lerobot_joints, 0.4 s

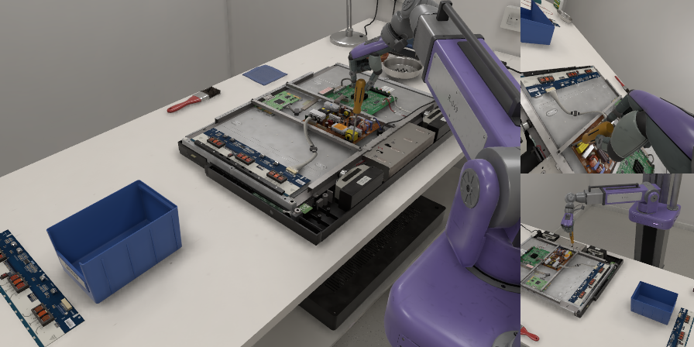R joints 44 96 93 33 -79 -64, 565 -343 1050, 1 0 -100, 95 32 1, 2, tips 16 30 122, 16 62 122, 7 32 70, -8 29 64, -17 31 57. Torso joints 689. Camera -45 626 1596, 57 -56 -59, -71 -70 -2
{"j1.pos": 43.7, "j2.pos": 96.1, "j3.pos": 92.8, "j4.pos": 33.4, "j5.pos": -78.5, "j6.pos": -63.9, "grip.pos": 3, "thumb_x.pos": 15.6, "thumb_y.pos": 29.7, "thumb_z.pos": 121.8, "index_x.pos": 15.7, "index_y.pos": 62.0, "index_z.pos": 122.2, "middle_x.pos": 6.9, "middle_y.pos": 32.3, "middle_z.pos": 69.7, "ring_x.pos": -7.5, "ring_y.pos": 29.0, "ring_z.pos": 64.3, "little_x.pos": -16.9, "little_y.pos": 30.5, "little_z.pos": 57.0, "t1.pos": 688.6}

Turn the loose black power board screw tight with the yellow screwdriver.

{"j1.pos": 40.7, "j2.pos": 96.3, "j3.pos": 53.7, "j4.pos": 22.5, "j5.pos": -66.1, "j6.pos": -38.8, "grip.pos": 0, "thumb_x.pos": 19.8, "thumb_y.pos": 62.4, "thumb_z.pos": 106.0, "index_x.pos": 21.8, "index_y.pos": 31.7, "index_z.pos": 110.1, "middle_x.pos": 6.8, "middle_y.pos": 32.2, "middle_z.pos": 70.2, "ring_x.pos": -7.8, "ring_y.pos": 29.2, "ring_z.pos": 63.1, "little_x.pos": -16.1, "little_y.pos": 30.6, "little_z.pos": 57.5, "t1.pos": 688.4}
